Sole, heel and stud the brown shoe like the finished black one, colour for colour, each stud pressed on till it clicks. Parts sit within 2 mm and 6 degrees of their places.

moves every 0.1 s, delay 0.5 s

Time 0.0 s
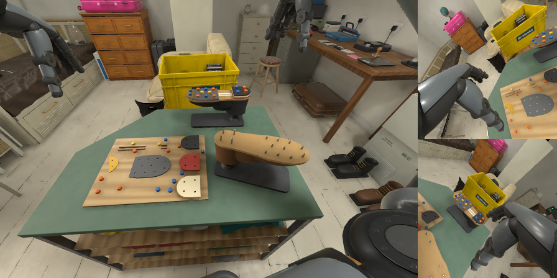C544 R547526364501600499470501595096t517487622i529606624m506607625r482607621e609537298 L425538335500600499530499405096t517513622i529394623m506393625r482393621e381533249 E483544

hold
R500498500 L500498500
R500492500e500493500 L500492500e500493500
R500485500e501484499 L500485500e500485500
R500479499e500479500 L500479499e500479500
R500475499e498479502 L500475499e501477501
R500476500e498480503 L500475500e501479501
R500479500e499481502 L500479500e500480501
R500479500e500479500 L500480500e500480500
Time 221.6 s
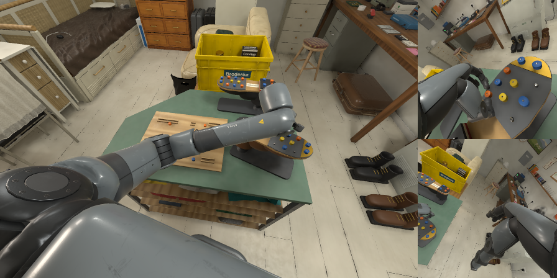C552 R620523309500600499535501594096t517487622i529606623m506607625r482607621e627534220 L567618351500600499425500434009t517472607i525437609m506456570r487460563e465598314 E521553

hold
Lt500498500i500503500
L500501500t500496500i500505500
L500502500i500505500
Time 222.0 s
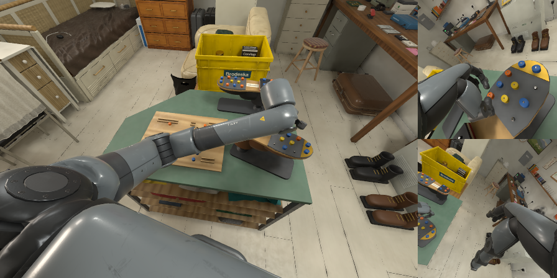C552 R620523309500600499535501594096t517487622i529606623m506607625r482607621e627534220 L567615350500600500425500434008t517471607i525437609m506456574r487460566e466598315 E521553

L500503500t500497500i500505500
L500503500t500498500i500505500
L500502500t500498500i500505500
L500502500t500497500i500505500
L500504500t500496500i500504500
L500506500t500499500i500501499
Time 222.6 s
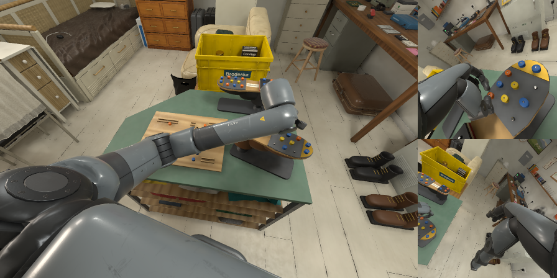C552 R620523309500600499535501594096t517487622i529606623m506607625r482607621e627534220 L567616350500600499425500434002t517467607i525442609m506456574r487460566e466598314 E521553

L500508500t501497499i500502498m500500498r500499499
L500511500m500500497r500500498
L500512501r500500497
L500514501i500502500m500500497r500500497
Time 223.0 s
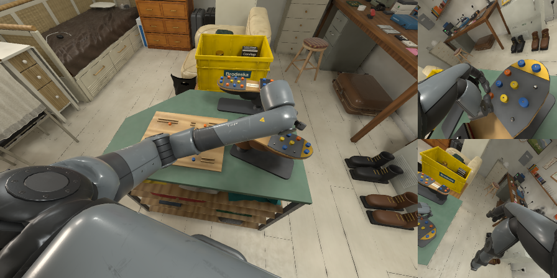C552 R620523309500600499535501594096t517487622i529606623m506607625r482607621e627534220 L567617350501600500425500434000t517465607i524448609m506456575r487460566e466598314 E521553

L499515501t500499501i500501501m500500497r500500497
L499517501
L499518502t500497500i500502500m500500497r500499498
L499520502
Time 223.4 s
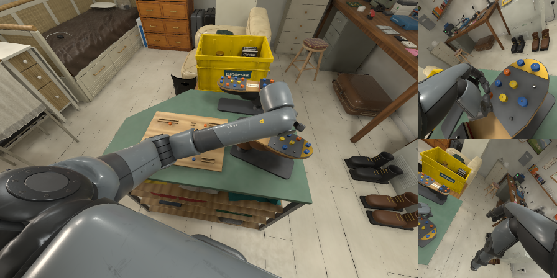C552 R620523309500600499535501594096t517487622i529606623m506607625r482607621e628534220 L568618350501600500425501434000t518462605i524450606m506456572r487460564e466599314 E521553

L501502502500500500500t500496501i500503500m500500497r500499498
L501501502
Lt501496500m500500497r500499497
Lt501495499i500504498m500499498
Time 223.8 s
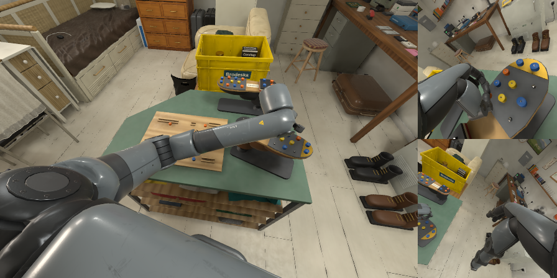C552 R620523309500600499535501594096t517487622i529606623m506607625r482607621e628534221 L568618351502600501425502434000t518463604i524451605m506456569r487460561e466599314 E521553

Lm500499498r500499498
hold
L500500501
L499490501t500501501i500497501m500501503r500501502
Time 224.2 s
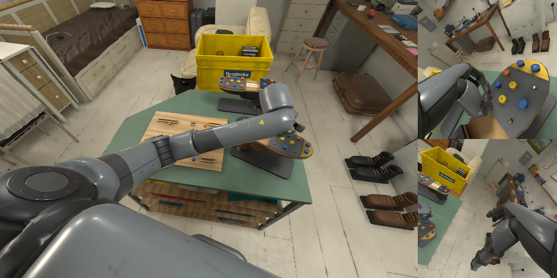C552 R620523309500600499535501594096t517487622i529606623m506607625r482607621e627534220 L568617350502600501425502434000t518462605i524451606m506456566r487458559e465599313 E521553

L493479501t499509502i501486502m500502507r500502506
L476474500500498500500t499513503i502482502m500500508r500501506
L457477498500495500500m500500506r500501506
L444487498499493501500t500506500m500499505r500501505
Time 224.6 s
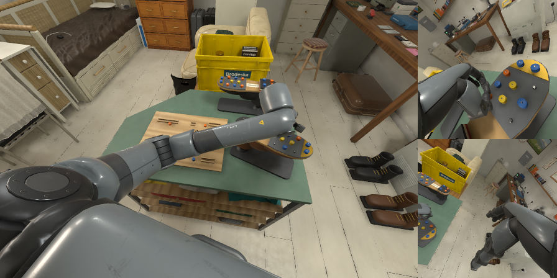C552 R620523309500600499535501594096t517487622i529606623m506607625r482607621e627534220 L568617350502600501425502434000t518462605i524451607m506455564r486457557e465599314 E521553

L438497499499492501500
L436504499500491501500r500500502
L435508498500490501500
L435510498499490501500
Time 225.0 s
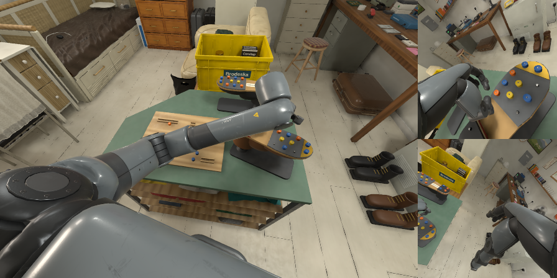C552 R620523309500600499535501594096t517487622i529606623m506607625r482607621e627534220 L558608350502600501427502432010t517473608i526435609m506456572r487459563e459599314 E521553

L436513498499490501500
L437515498499489501500
L438516498500489501500e452499462
L438518498500489501500e454496457
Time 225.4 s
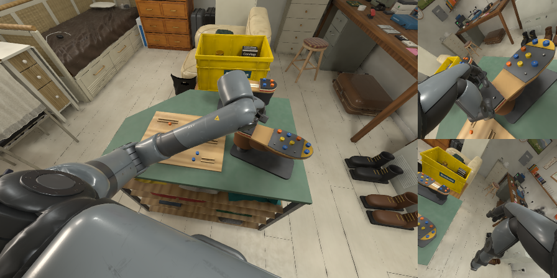C552 R620523309500600499535501594096t517487622i529606623m506607625r482607621e627534220 L530608349502600501437502422013t517474607i526433609m506456575r487460567e438605307 E521553

L438520498499489501500
L439521498499490501500
L439522499500490501500
L441523499500490501500
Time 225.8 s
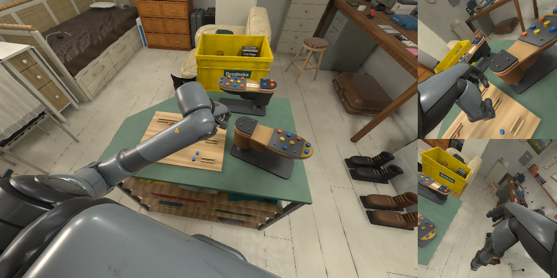C552 R620523309500600499535501594096t517487622i529606623m506607625r482607621e627534220 L503614348502600501450501413013t517474607i526433609m506456575r487460567e417607291 E521553

L442525498500490502500
L443528498500490501500
L444530498500491501500
L449531498500492501500
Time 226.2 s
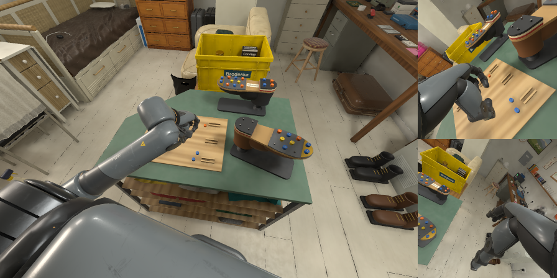C552 R620523309500600499535501594096t517487622i529606623m506607625r482607621e627534220 L476623347501600500464500407013t517474607i526433609m506456575r487460567e402604268 E521553

L457531499500494501500
L468530500500496501500
L478527499500497500500
L487522499
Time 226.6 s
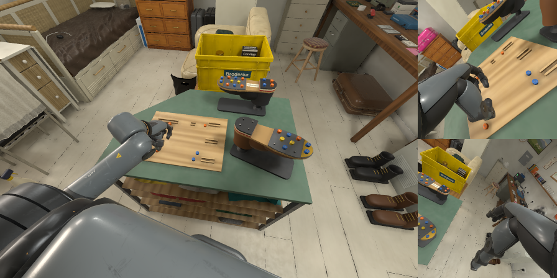C552 R620523309500600499535501594096t517487622i529606623m506607625r482607621e627534220 L450635346500600500478500402013t517474607i526433609m506456575r487460567e396600247 E521553

L494516500
L498508500
L500502500
hold
